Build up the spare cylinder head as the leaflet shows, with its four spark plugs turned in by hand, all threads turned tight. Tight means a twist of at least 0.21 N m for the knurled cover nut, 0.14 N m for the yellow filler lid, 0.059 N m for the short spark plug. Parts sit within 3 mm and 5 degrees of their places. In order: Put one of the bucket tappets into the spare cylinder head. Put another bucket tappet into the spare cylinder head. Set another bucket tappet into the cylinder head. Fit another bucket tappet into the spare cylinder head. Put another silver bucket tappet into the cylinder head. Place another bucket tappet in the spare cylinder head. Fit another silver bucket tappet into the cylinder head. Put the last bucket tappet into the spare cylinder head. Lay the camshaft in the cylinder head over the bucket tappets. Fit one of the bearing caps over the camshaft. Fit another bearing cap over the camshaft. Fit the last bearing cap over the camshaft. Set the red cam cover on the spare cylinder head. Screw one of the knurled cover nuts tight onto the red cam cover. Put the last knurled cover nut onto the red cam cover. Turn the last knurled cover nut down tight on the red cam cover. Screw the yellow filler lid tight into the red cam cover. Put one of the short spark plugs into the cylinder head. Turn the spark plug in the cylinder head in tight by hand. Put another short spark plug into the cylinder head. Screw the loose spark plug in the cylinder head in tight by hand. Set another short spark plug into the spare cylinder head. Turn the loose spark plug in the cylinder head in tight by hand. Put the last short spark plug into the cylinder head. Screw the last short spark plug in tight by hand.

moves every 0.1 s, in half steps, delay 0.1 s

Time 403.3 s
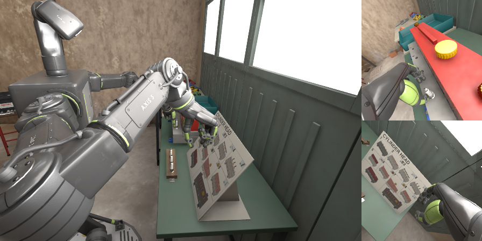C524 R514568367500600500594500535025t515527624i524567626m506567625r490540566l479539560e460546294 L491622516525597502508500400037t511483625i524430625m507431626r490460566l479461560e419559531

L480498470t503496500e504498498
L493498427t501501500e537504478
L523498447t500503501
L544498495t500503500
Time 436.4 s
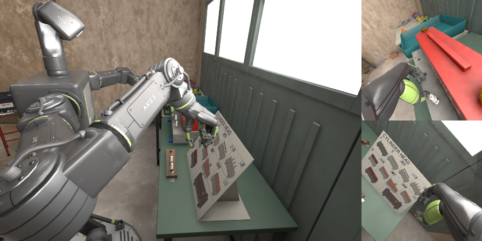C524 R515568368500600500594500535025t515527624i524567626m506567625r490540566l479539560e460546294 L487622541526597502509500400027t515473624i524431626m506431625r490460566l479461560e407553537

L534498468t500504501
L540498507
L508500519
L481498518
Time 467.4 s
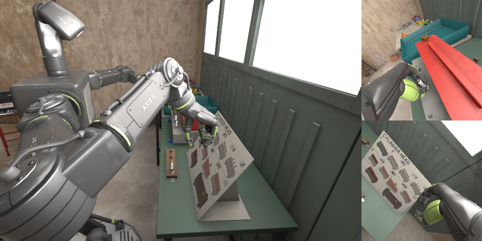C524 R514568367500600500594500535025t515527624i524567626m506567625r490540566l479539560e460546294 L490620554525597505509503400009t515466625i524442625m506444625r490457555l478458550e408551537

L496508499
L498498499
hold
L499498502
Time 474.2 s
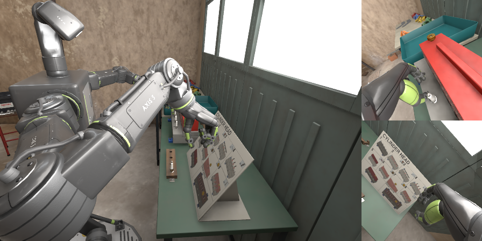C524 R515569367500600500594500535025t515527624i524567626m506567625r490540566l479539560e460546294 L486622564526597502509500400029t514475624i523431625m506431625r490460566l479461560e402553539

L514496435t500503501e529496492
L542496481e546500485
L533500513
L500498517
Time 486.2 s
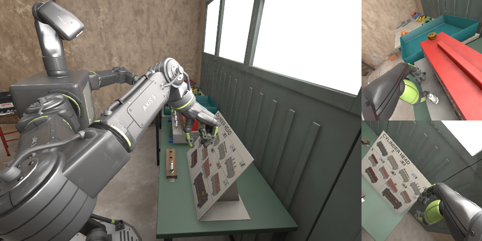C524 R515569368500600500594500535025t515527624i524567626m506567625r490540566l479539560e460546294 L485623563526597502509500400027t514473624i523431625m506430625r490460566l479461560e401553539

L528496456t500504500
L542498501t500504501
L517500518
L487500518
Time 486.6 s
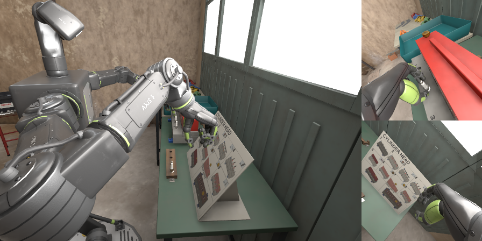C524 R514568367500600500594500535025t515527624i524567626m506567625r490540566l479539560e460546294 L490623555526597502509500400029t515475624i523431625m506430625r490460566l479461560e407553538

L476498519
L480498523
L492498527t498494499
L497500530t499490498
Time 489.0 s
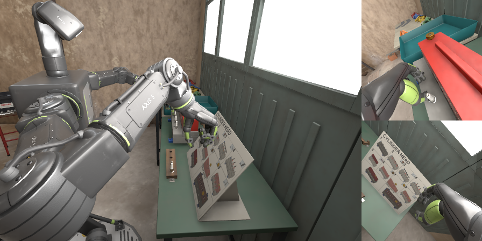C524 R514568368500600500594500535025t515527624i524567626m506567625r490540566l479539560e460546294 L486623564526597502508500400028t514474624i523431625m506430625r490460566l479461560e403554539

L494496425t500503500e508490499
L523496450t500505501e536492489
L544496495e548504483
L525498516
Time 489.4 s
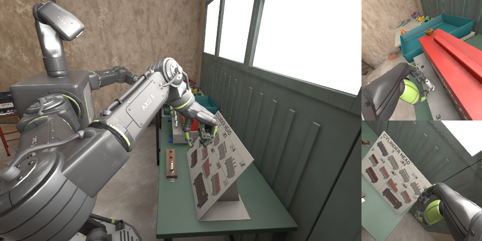C524 R514568368500600500594500535025t515527624i524567626m506567625r490540566l479539560e460547294 L485623555526596502508500400027t515473624i523431625m506430625r490460566l479461560e404552539

L491500518500498500500
L474500521
L476498525t498495499
L488500529t497491498
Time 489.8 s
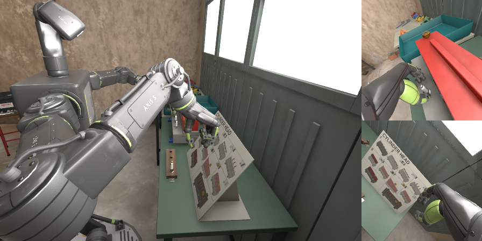C524 R515569367500600500594500535025t515527624i524567626m506567625r490540566l479539560e460546293 L489623558526597502509500400037t517483625i523431625m506430625r490460566l479461560e405553538

L496500532t498487498
L488500533t502484498
L479500522t505486499
L480500470t502497500
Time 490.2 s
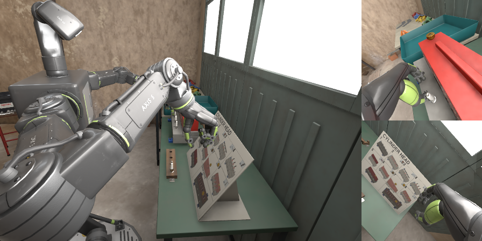C524 R514568367500600500594500535025t515527624i524567626m506567625r490540566l479539560e460546294 L487623563526597502509500400032t511478624i523431625m506430625r490460566l479461560e403553539

L494496425t501503501e506492499
L523494447t501506501
L544496495
L524500518
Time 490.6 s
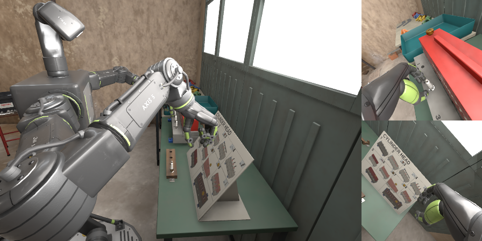C524 R514568368500600500594500535025t515527624i524567626m506567625r490540566l479539560e460547294 L485623556526597502509500400027t515473624i523431625m506430625r490460566l479461560e404553539

L491500518
L476498519t500498500
L478498523t498495499
L488500529t498491499
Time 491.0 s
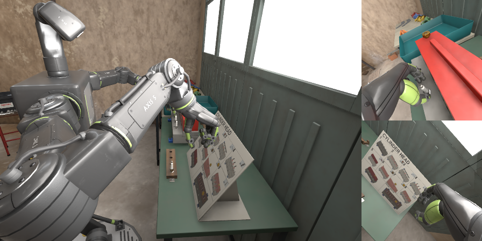C524 R515569367500600500594500535025t515527624i524567626m506567625r490540566l479539560e460547294 L488623558526597502509500400037t517483625i523431625m506430625r490460566l479461560e405553538

L498500533t499487498
L490500533t503485498
L478500519t505489499
L477498470t502499500
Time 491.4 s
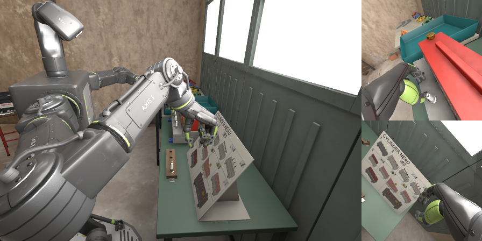C524 R514568368500600500594500535025t515527624i524567626m506567625r490540566l479539560e460547294 L487623564526597502509500400028t513474624i523431625m506430625r490460566l479461560e403554539

L494496425t501504501e510494497
L524496448
L544498495
L522500517
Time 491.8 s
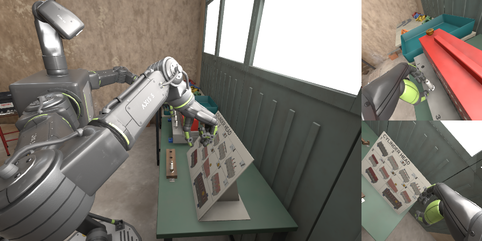C524 R514568367500600500594500535025t515527624i524567626m506567625r490540566l479539560e460546293 L486623555526597503510500400028t515474624i523431625m506430625r490460566l479461560e404553539

L491498518
L477498520
L478498526500498500500
L486500529497486500500t497491499
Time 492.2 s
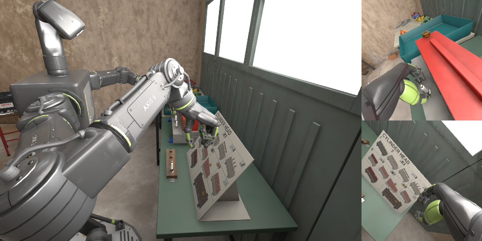C524 R515569367500600500594500535025t515527624i524567626m506567625r490540566l479539560e460546293 L489623558526597502509500400035t517481625i523431625m506430625r490460566l479461560e405553538

L489500532494474501500t496486498
L476502535494468501500t496481498
L462502531493466500500t498475497
L461502488493466500500t498469496e504492501
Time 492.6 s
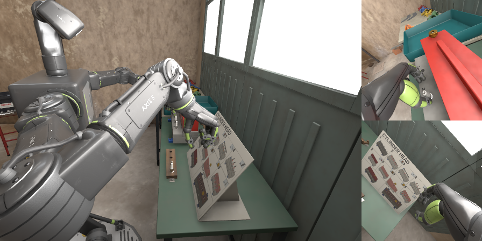C524 R514569367500600501594500534025t515527624i524567626m506567625r490540566l479539560e460546293 L488623561526597502520496402047t515493625i523431625m506430625r490460566l479461560e407554538

L474502448492466501500t499464495e518494493
L517496450491468498500t502480496
L549492482493470500500t502504501
L540496497494482501500t501512503
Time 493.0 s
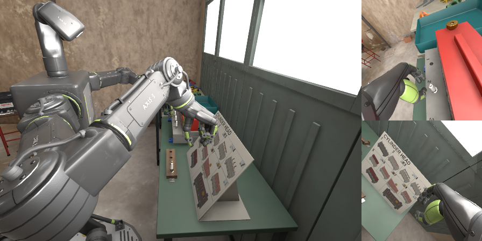C524 R514568368500600500594500535025t515527624i524567626m506567625r490540566l479539560e460546294 L484624555526597502546490412017t514463621i523431625m506430625r490460566l479461560e410554536

L518496499498494499500t505516504
Lt507519505
Lt510518504
Lt506506501
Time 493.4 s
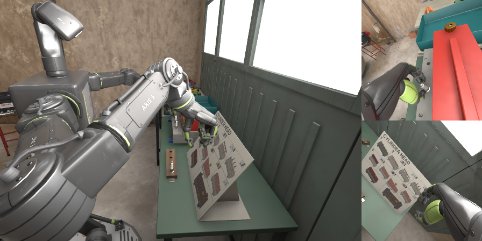C524 R514568367500600500594500535025t515527624i524567626m506567625r490540566l479539560e460546294 L489623555526597503553488416028t512474623i523431625m506430625r490460566l479461560e417555533

Lt501499500
L493496500t499496500
L493494500t498496500
hold
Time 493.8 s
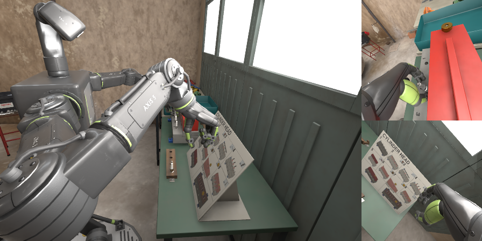C524 R514569367500600500594500535025t515527624i524567626m506567625r490540566l479539560e460547294 L490623555525597503553488416032t516478624i523431625m506430625r490460566l479461560e417555533

L497498500
hold
hold
L500498497t500495500i500504500m500504500
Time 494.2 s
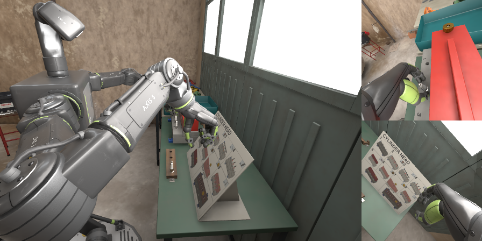C524 R514568367500600500594500535025t515527624i524567626m506567625r490540566l479539560e460546294 L490623555525597503553488416030t515476624i523431625m506430625r490460566l479461560e417555533

L499498494
Lt500495500i500504500m500504500
Lt500495500i500504500m500504500
Lt500496500i500504500m500504500
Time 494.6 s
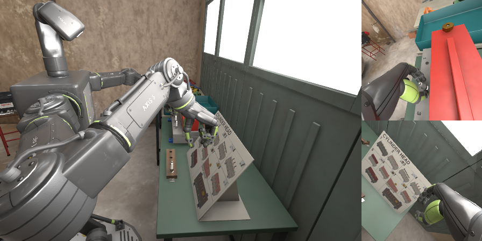C524 R514568367500600500594500535025t515527624i524567626m506567625r490540566l479539560e460546294 L490623554525597503553488416022t515471624i523434625m506434625r490460566l479461560e417555533

L500498500500502500500t500496500i500504500m500504500
L498498499503514500500t500500499i500504500m500504500
L497498500507528500500i500504500m500504500
L496498502510536500500t500502500i500504500m500504500
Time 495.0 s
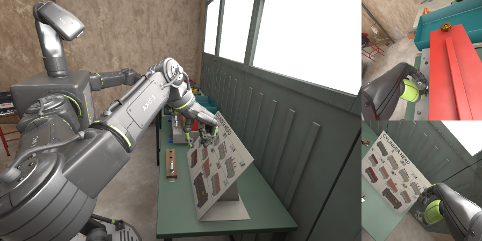C524 R514568367500600500594500535025t515527624i524567626m506567625r490540566l479539560e460546294 L490623554525597502550489414014t515468625i524439625m506439625r490460566l479461560e416555533

L497498500510536500500i500505500m500499500
L497498500510536500500i500505500m500498500e480492510
L500496500510536500500t501491498i499504499m500503499r500500499l500500499
L500496500510536500500t502484495i498507497m500508497r500500497l500500497
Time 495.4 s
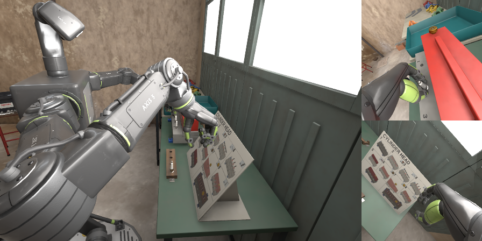C524 R514568368500600500594500535025t515527624i524567626m506567625r490540566l479539560e460546294 L490623554525597502525496403014t515470625i524442626m506440625r490460566l479461560e411554536

L498500499510536500500t501489497i499504497m500506498l501500497
L498498499510534500500t501490497i499506497r500500497
L497496500510534500500t501488496i499508497m500505498r500500497l501499498
L497496500510536500500t500485495i498509497m500506498l500500498
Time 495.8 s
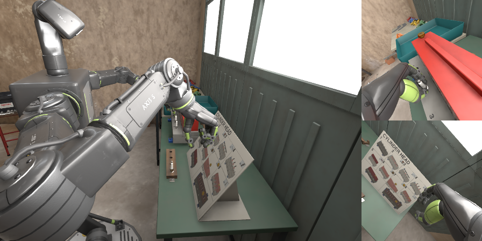C524 R514568367500600500594500535025t515527624i524567626m506567625r490540566l479539560e460546293 L490623554526597503498503400010t516467624i524442625m506443624r490460563l479460557e405553538

L499496502510536500500r500500497l500500498
L500496500510534500500t498486495r500500497l500500498
L498496499509532502500t497484494m500506497l500499498
L498496499504520501500t496482493i498509496m500507496r500499498l500499498e486492505
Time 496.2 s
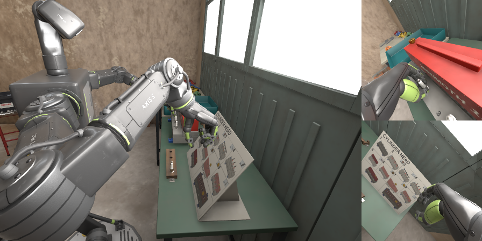C524 R514568368500600500594500535025t515527624i524567626m506567625r490540566l479539560e460546293 L490623554526597503472510405008t518467624i523444625m506444624r490460560l479460554e399553540

L497496500503508500500t495485495i499507497m499506497r500499498l500499498
L497496500t495483494i499508497m499508496
Lt496480493i499509497m499509496r499499499
Lt497484494i499507497m500507496
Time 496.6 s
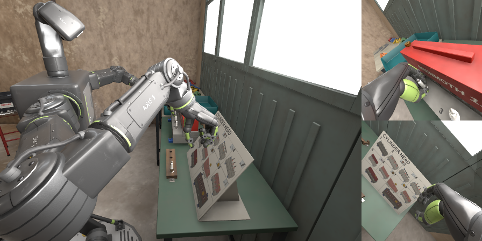C524 R514568368500600500594500535025t515527624i524567626m506567625r490540566l479539560e460546294 L490623554525597503463512408007t518466624i524444624m506443624r491459557l478459552e397552541

Lt499495498i499502499m500502499r500499500
Lt500502500i499498500m500499500r501500501
Lt500503500i500496500m500497500
Lt500505500i500494500m500495500r500501500
Lt498509500i500488500m500489500r500501504l500501504
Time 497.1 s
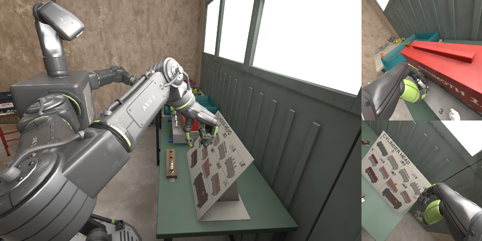C524 R514568367500600500594500535025t515527624i524567626m506567625r490540566l479539560e460546294 L490623554526597503463513408011t519469624i523443625m506442624r491459557l478459552e397552541

Lt497509501i500490501r499501504l500501503
Lt497504501m501493501
L498498499498494499500r500500502l501502503
L498498499490466497500t499498500r500500502l501502503
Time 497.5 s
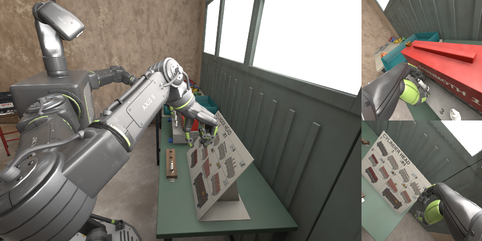C524 R514568368500600500594500535025t515527624i524567626m506567625r490540566l479539560e460546294 L490623554525597503463513408031t516478624i524431625m506432625r490460561l478460555e397552541

L498498499481436498500r500500502
L500498497478422499500r500500502l500500502e566502479
L500498497478420499500r500500502
L498498499478420499500r500500502
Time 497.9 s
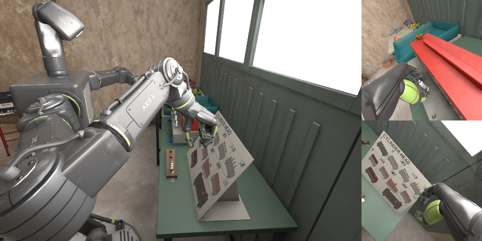C524 R514568368500600500594500535025t515527624i524567626m506567625r490540566l479539560e460546294 L490623555526597502503502400030t515476624i524431625m507431625r490460563l479462558e405553538

L497498498478426499500r500500502l500500501
L497498498486450499500e540500480
L497498500493478500500
hold
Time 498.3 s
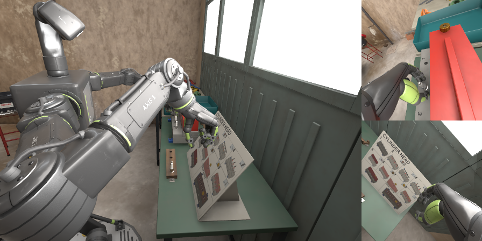C524 R514569367500600500594500535025t515527624i524567626m506567625r490540566l479539560e460546294 L490623554526597502552488415030t515476624i524431625m507431625r490460566l479462559e416554533

hold
hold
hold
hold
hold
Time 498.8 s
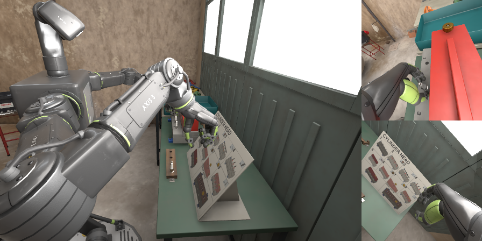C524 R514568367500600500594500535025t515527624i524567626m506567625r490540566l479539560e460546294 L490623554526597502554487417030t515476624i524431625m507431625r490460566l479462559e417554533

L500498500
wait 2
L498498499
hold
L497498500500502500500
L494500505504514501500
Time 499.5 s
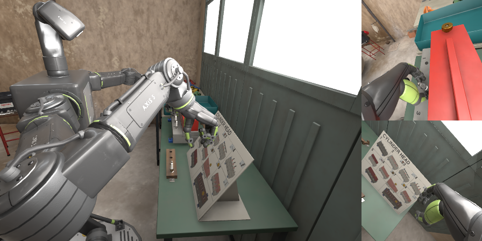C524 R514568367500600500594500535025t515527624i524567626m506567625r490540566l479539560e460546294 L490623554526597502553487416030t515476624i524431625m507431625r490460566l479462559e417554533

L490502510509526502500
L485500514509532502500
L481496516509534502500
L483496520510534500500
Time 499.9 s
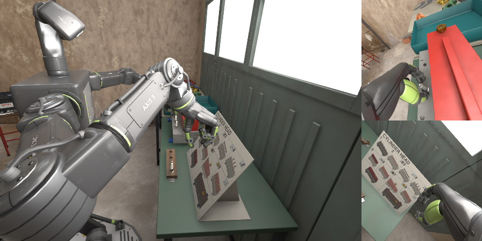C524 R514568367500600500594500535025t515527624i524567626m506567625r490540566l479539560e460546294 L489623556525597502539492408031t515477625i524431625m507431625r490460566l479462559e413554535

L489496524510532500500
L498496529510528500500t500493499
L502496531508524499500t499489499
L486498535504514498500t500484498
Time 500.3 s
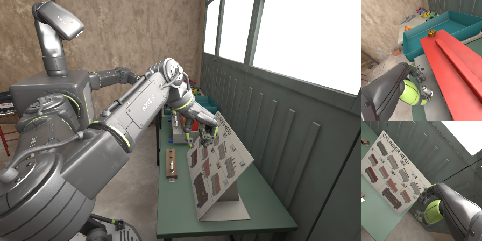C524 R514568367500600500594500534025t515527624i524567626m506567625r490540566l479539560e460546293 L488623559525597502515498401041t515487625i524431625m507431625r490460566l479462559e406553538

L472500531t501479498
L471500488t500473497e485494506
L487498448t499469496e504492498
L525498454t501494499
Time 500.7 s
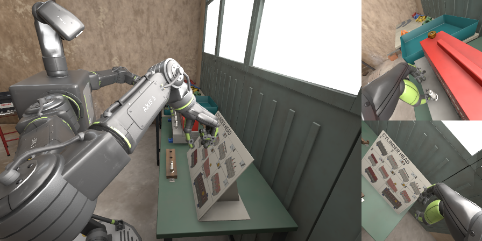C524 R514569367500600500594500535025t515527624i524567626m506567625r490540566l479539560e460547294 L484623561526597502509500400029t514475624i524431625m507431625r490460566l479462559e401553540

L545496494t500506501
L523500513t500510502
L498498513t506509502
L487500518t510507502
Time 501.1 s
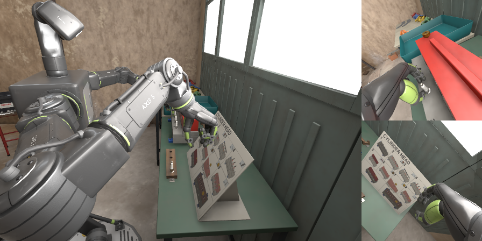C524 R514568368500600500594500535025t515527624i524567626m506567625r490540566l479539560e460546294 L489623556525597503509500400024t507470622i524431625m507431625r490460566l479462559e406553538

L489500522t510505502
L498498523t509501501
L502498524t509497500
L491498528t510492500
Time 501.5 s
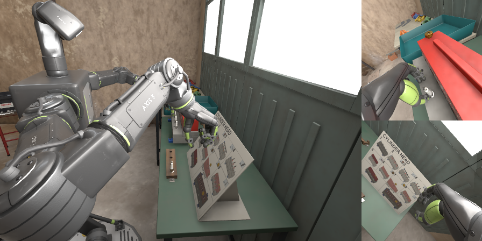C524 R514568367500600500594500535025t515527624i524567626m506567625r490540566l479539560e460546294 L487623560526597502508500400038t511484625i524431625m507431625r490460566l479462559e404553539

L479500524t511488499
L482500477t511485499e492492504
L496500429t501493499
L524494448t496501500
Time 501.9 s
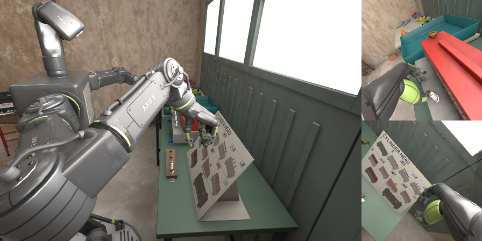C524 R514569368500600500594500535025t515527624i524567626m506567625r490540566l479539560e460546294 L484624561526597502509500400028t521474624i524431625m507431625r490460566l479462559e401553539

L544494491t495505501
L524498515
L490500517
L476498519t498500500
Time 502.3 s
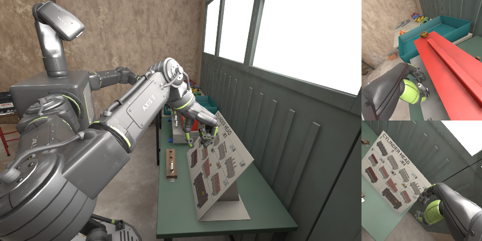C524 R515569367500600500594500535025t515527624i524567626m506567625r490540566l479539560e460547294 L490623556526597502509500400030t516476625i524431625m507431625r490460566l479462559e407553538

L478498523500498500500t498497499
L488498526497486500500t498494499
L493500530494474501500t499489498
L480500533494468501500t499484498
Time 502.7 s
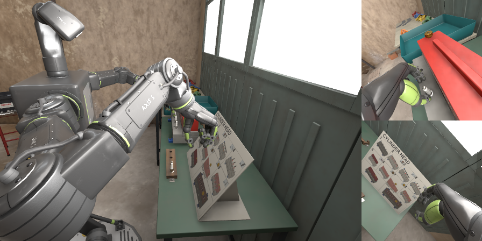C524 R514568367500600500594500534025t515527624i524567626m506567625r490540566l479539560e460547294 L488623559526597502513499401041t515487625i524431625m507431625r490460566l479462559e405553538

L464502528493466500500t501479498
L465502486493466500500t502473497e506492499
L479500444493466500500t503469496e524494491
L523496447491468498500t503493499
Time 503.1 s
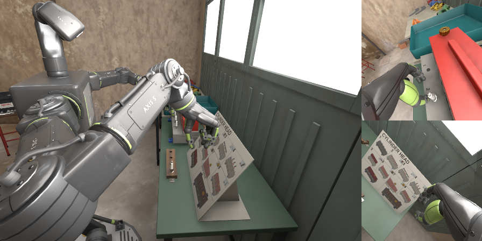C524 R515569367500600500594500534025t515527624i524567626m506567625r490540566l479539560e460547294 L484624561525597503532494406038t512484625i524431625m507431625r490460566l479462559e406553538

L547494481491470498500t501506502
L538494499494482501500t500510502
L517496500498494499500t503509502
hold
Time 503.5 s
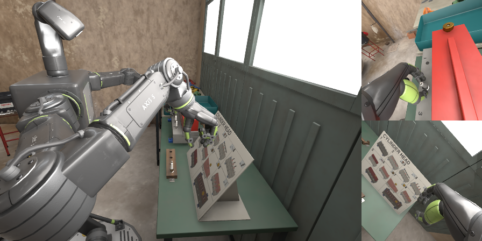C524 R514569367500600500594500535025t515527624i524567626m506567625r490540566l479539560e460546294 L490623554526597503553488416026t514472624i524431625m507431625r490460566l479462559e417554533

Lt500501500
hold
hold
L498496499t500495500i500505500m500505500
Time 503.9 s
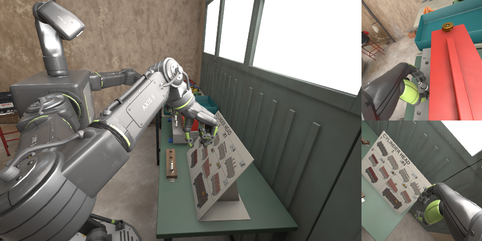C524 R514568368500600500594500535025t515527624i524567626m506567625r490540566l479539560e460546294 L490623554526597503553488416030t515476624i524431625m507431625r490460566l479462559e417554533

L497496500t500496500
Lt500496500i500505500m500505500
L497496500t500496500i500505500m500505500
Li500505500m500505500
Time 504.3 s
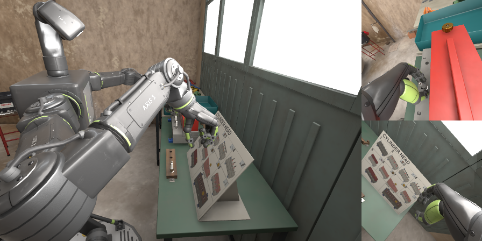C524 R514568367500600500594500535025t515527624i524567626m506567625r490540566l479539560e460546294 L490623554526597503553488416021t515472624i524436625m507435625r490460566l479462559e417554533

L497498500500502500500t500497500i500505500m500505500
L498498499504514501500t500499500i500505500m500505500
L497498500509528502500t500501500i500505500m500505500
L497498500510536500500i500506500m500501500
